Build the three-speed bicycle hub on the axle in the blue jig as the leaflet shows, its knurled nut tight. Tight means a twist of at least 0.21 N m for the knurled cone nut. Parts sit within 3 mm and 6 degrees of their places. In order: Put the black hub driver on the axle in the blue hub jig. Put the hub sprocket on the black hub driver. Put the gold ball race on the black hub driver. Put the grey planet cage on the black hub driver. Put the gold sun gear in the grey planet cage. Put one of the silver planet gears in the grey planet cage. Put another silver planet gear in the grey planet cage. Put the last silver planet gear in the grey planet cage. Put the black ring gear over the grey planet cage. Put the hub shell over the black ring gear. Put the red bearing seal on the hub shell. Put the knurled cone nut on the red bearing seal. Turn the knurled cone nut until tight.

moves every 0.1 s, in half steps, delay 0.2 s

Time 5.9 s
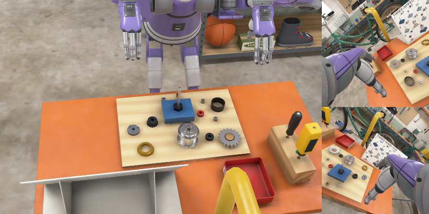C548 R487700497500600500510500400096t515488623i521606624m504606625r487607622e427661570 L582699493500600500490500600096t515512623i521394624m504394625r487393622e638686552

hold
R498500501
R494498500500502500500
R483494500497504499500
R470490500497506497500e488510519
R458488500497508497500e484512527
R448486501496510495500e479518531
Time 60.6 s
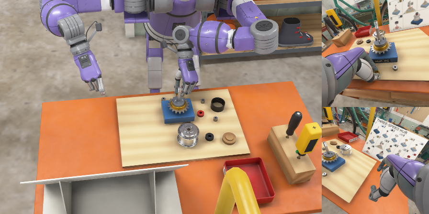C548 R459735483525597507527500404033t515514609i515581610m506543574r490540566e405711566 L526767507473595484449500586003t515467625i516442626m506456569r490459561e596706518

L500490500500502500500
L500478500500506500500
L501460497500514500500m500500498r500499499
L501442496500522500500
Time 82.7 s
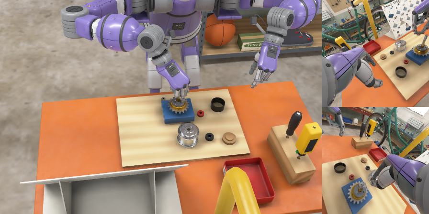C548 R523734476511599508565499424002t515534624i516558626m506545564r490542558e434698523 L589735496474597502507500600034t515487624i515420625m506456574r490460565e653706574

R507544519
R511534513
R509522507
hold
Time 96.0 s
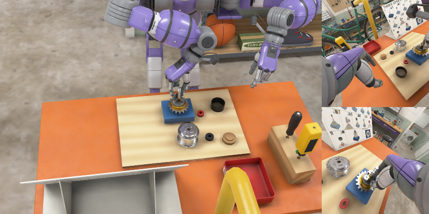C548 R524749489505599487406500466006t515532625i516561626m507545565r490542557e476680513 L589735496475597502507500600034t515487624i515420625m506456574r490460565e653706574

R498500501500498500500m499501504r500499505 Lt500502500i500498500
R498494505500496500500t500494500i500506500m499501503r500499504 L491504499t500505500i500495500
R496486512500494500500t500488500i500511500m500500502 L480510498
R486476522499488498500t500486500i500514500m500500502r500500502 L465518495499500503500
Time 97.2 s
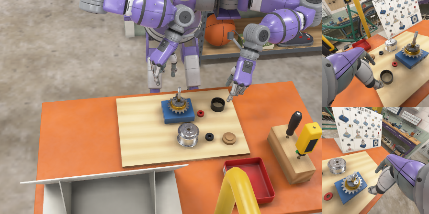C548 R511735496512598487425500434034t515513625i515581626m506544574r490540566e452674523 L569751494471596503507500600041t515491624i515415625m506456574r490460565e648709560

R451486487499464498500e411562535 L494520500
R452488485499464498500e417562541 L497508499
R450490485499462498500e422562550
R450494485499462496500e429556558
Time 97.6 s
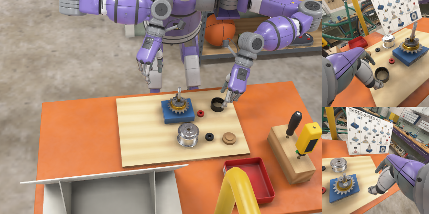C548 R501731494516598490445500416034t515513625i515581626m506544574r490540566e433683530 L566759494470595502507500600041t515491624i515415625m506456574r490460565e647713558

R450496485499464496500 L500500500
R450498484499464496500
R447500482499462496500
R445504483499462498500
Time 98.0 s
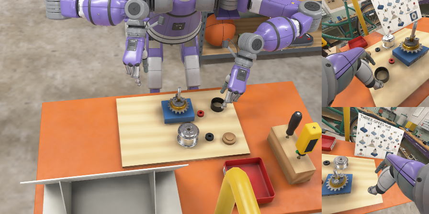C548 R491730491521598494470501405034t515513625i515581626m506544574r490540566e418695542 L566759494470595502507500600041t515491624i515415625m506456574r490460565e647713558

R445504483499464498500
R442508484499464496500
R437510484499462496500
R435514484499466496500
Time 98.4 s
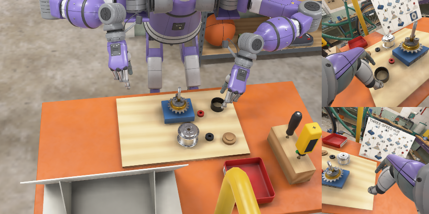C548 R480730487523597500497501400034t515513625i515581626m506544574r490540566e410704554 L566759494470595502507500600041t515491624i515415625m506456574r490460565e647713558

R440516487499472498500
R448516490500480500500
R458516494500488500500
R469512496
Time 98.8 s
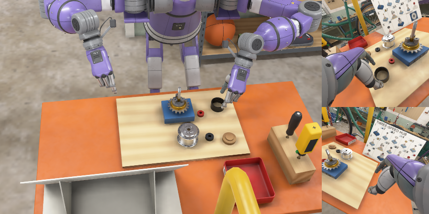C548 R466733484525597506522500402034t515513625i515581626m506544574r490540566e406709563 L566759494470595502507500600041t515491624i515415625m506456574r490460565e647713558

R480508498
R491504499
hold
hold
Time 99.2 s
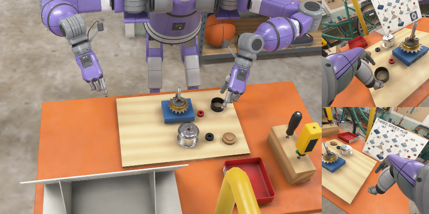C548 R459735483525597507527500404034t515513625i515581626m506544574r490540566e405711565 L566759494470595502507500600041t515491624i515415625m506456574r490460565e647713558

hold
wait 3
L496506501
L494512500
L489516499
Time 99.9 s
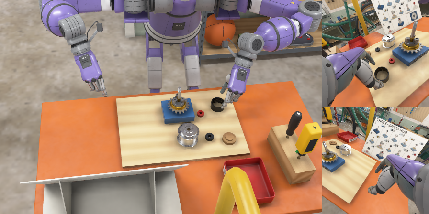C548 R459735483525597507527500404034t515513625i515581626m506544574r490540566e405711565 L566759494470595502507500600041t515491624i515415625m506456574r490460565e647713558

L487520500501500502500
L488520502e495502491
L490518501
L494516500
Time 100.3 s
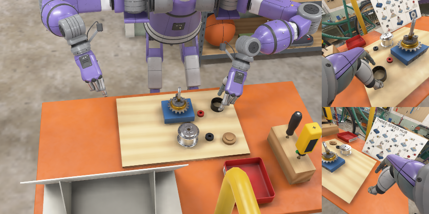C548 R459735483525597507527500404034t515513625i515581626m506544574r490540566e405711565 L564763494469595503508500600041t515491624i515415625m506456574r490460565e646714556

L498512501t500496500i500504500
L500506500t500494500i500506500
hold
Lt500496500i500505500
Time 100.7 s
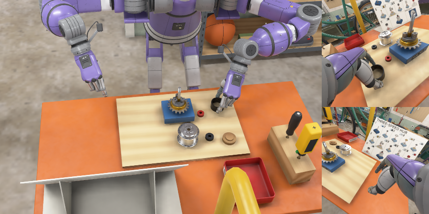C548 R459735483525597507527500404034t515513625i515581626m506544574r490540566e405711565 L563766494469595503508500600038t515489624i515417625m506456574r490460565e646715555

Lt500497500i500505500
Lt500502500i501500500
Lt500497500i501504500m500500499
Lt501492499i501508499m500500497r500500498
Lt501489499i501512499r500500497
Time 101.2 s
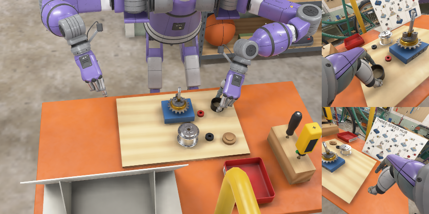C548 R459735483525597507527500404034t515513625i515581626m506544574r490540566e405711565 L563766494469595503507500600033t515487624i515421625m506456574r490460565e646715555

Lm500500497
Lt501488499i501513499m500500497r500500497
Li501512498m500500497r500500497
Lm500500497
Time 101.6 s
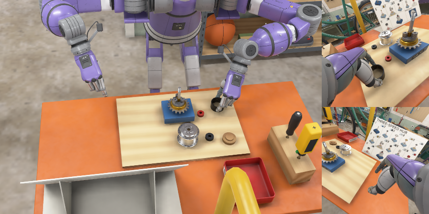C548 R459735483525597507527500404034t515513625i515581626m506544574r490540566e405711565 L563766494469595502508500600030t515485624i515423625m506456571r490460563e646715555

Lm500500497r500499497
L500490500
L498478501t500488498m500500497r500499497
L493456498
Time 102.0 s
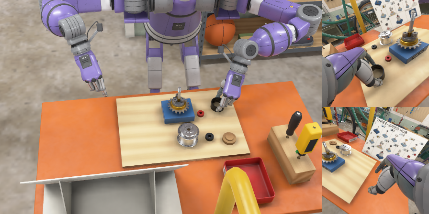C548 R459735483525597507527500404034t515513625i515581626m506544574r490540566e405711565 L563766494469595503508500600030t515485625i515423625m506456567r490459559e646715555

L484434497m500500497r500499498
L470418491
L454412489e468452456
L437410484e454442446
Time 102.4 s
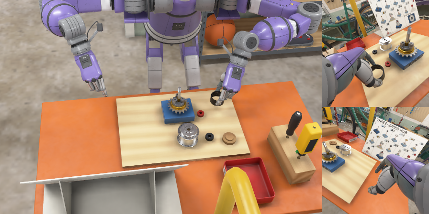C548 R459735483525597507527500404034t515513625i515581626m506544574r490540566e405711565 L561755493469595502507500600030t515485624i515423625m506456564r490458556e645712554

L428416482
L419426481
L414434479
L417450480
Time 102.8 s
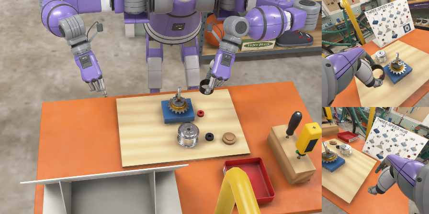C548 R459735483525597507527500404034t515513625i515581626m506544574r490540566e405711565 L547737490469595503507500600030t515485624i515423625m506456563r490458556e636701543

L421466481
L435488484e441480465
L451512487e457494475
L475534494e478508484
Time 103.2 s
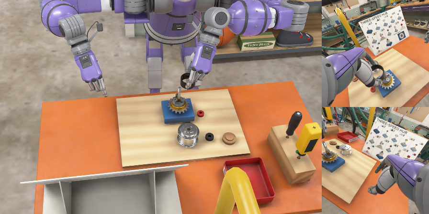C548 R459735483525597507527500404034t515513625i515581626m506544574r490540566e405711565 L530728486469595503508499600030t515485624i515423625m506456563r490458556e621694531

L491552499
L500554500
L500550500
L500538500
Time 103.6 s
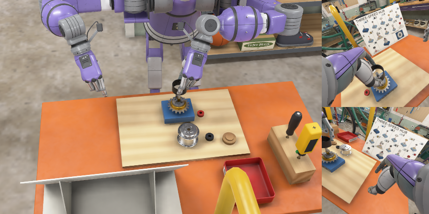C548 R459735483525597507527500404034t515513625i515581626m506544574r490540566e405710565 L525735485469595503508500600030t515485624i515423625m506456563r490458556e615695527

L500522500t502488499m500499500r500499500
hold
L501502502
hold
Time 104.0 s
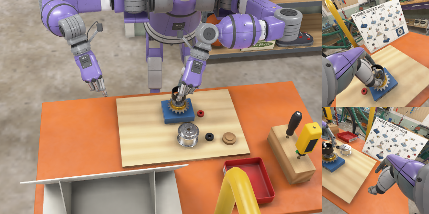C548 R459735483525597507527500404034t515513625i515581626m506544574r490540566e405710566 L525743484469595503508500600031t515485624i515423625m506456563r490457556e616699526

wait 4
L501502497
L501504497
L502506499
L500508500
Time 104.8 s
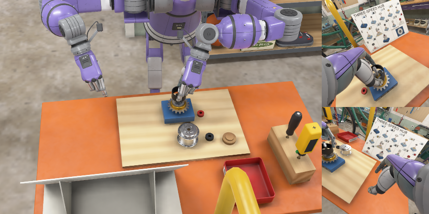C548 R459735483525597507527500404034t515513625i515581626m506544574r490540566e405710566 L525743485469595502508500600031t516485624i515423625m506455563r490457556e616700526

L500508500
L500508500
hold
hold
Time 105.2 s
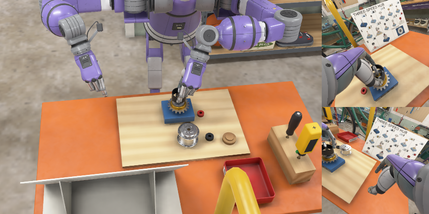C548 R459735483525597507527500404034t515513625i515581626m506544574r490540566e405710566 L525744484469595502508500600031t516485624i515423625m506455563r490457556e616701526

hold
L500502500
L500506500
L500510500
L500512500
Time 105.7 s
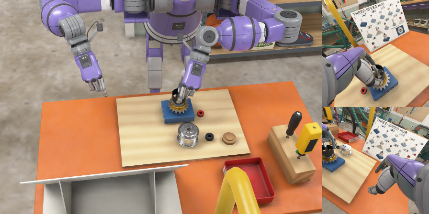C548 R459735483525597507527500404034t515513625i515581626m506544574r490540566e405710566 L525745484469595502508500600031t516485624i515423625m506455563r490457556e616701526

L500512500
L500510500t500488498
L500510500
L500510500e497498499
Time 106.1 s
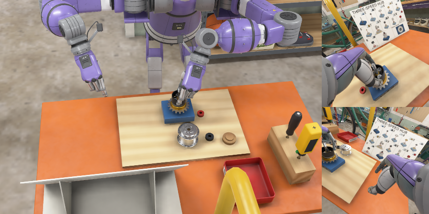C548 R459735483525597507527500404034t515513625i515581626m506544574r490540566e405710566 L525748484469595502508500600031t516485624i515423625m506455563r490457556e616703526

L500508500
L500506500t500491499i500509499
Lt500497500i500503500
Lt500501500i500499500
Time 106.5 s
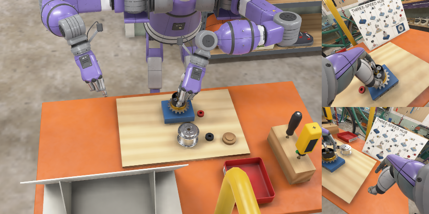C548 R459735483525597507527500404034t515513625i515581626m506544574r490540566e405711565 L525750484469595503507500600031t515485624i515423625m506455563r490457556e616703526

Lt500501500
Lt500502500i500498500
Lt500502500i500498500
Lt500503500i500497500
Lt500502500i500497500m500501503r500501502
L500498500i500497500m500500506r500502506
L508494499t500506500i500493500m500500506r500503507
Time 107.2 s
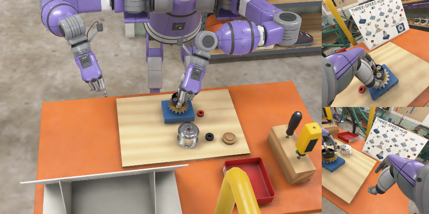C548 R459735483525597507527500404034t515513625i515581626m506544574r490540566e405711565 L525750484469595502507500600036t515489624i515420625m506455563r490457556e616703526

L519486493499500498500t500511500i500488500m500500506r500502506
L533476480499500496500t500513500i500487500m500501505r500501504
L546468461499500496500m500501504r500500503
L545472434498500494500t500504500
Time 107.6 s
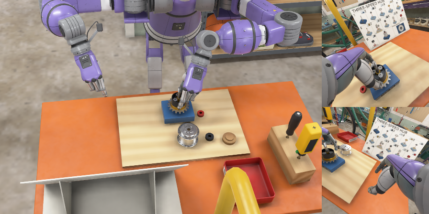C548 R459735483525597507527500404034t515513625i515581626m506544574r490540566e405711565 L527749484469595502508500600046t515495624i515411626m506456570r490460563e617703527

L538482413499500492500e490492495
L522498406499500492500e473498484
L510514412497498492500e465506478
L501528434e465512478
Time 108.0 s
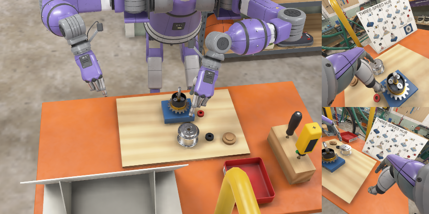C548 R459735483525597507527500404034t515513625i515581626m506544574r490540566e405710566 L536743471474596502508500600059t515504624i515403625m506457574r490460566e619701528

L494532453497500497500
L493528475
L496522489
L497512499
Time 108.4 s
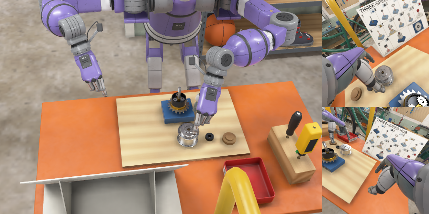C548 R459735483525597507527500404034t515513625i515581626m506544574r490540566e405711565 L537748456477597501507501600059t515503624i515403625m506457574r490460566e612703524

L498504501
hold
hold
hold
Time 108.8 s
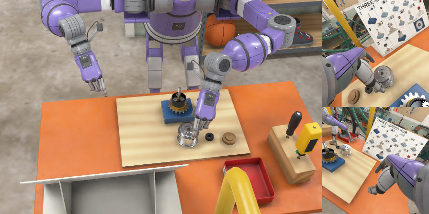C548 R459735483525597507527500404034t515513625i515581626m506544574r490540566e405711565 L536751455477597500507501600059t515503624i515403625m506457574r490460566e611704523

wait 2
L498506501
L494514502
L490522501
L490524501
L490526501
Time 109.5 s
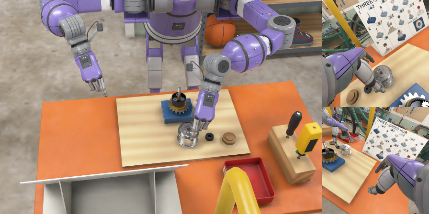C548 R459735483525597507527500404034t515513625i515581626m506544574r490540566e405711565 L535752455478597500508502600059t515503624i515403625m506457574r490460566e611705523

L492524501
L492522501
L494520500
L496518499
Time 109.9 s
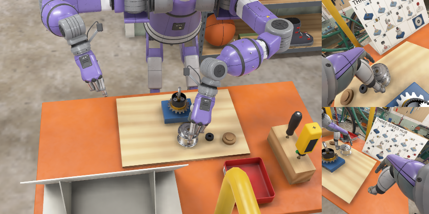C548 R459735483525597507527500404034t515513625i515581626m506544574r490540566e405711565 L533757455477597500507501600059t515503624i515403625m506457574r490460566e610708522

L498512501t500497500i500503500
L500506500t500495500i500505500
Li500505500
Lt500496500i500505500
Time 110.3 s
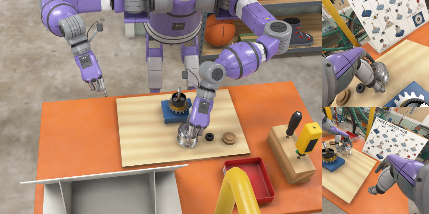C548 R459735483525597507527500404034t515513625i515581626m506544574r490540566e405711565 L533761455477597500507501600056t515502625i515405625m506457574r490460566e609710521

Lt500496500i500505500
Lt500496500i500505500
Lt500496500i500505500
Lt500496500i500499500
Li500504500
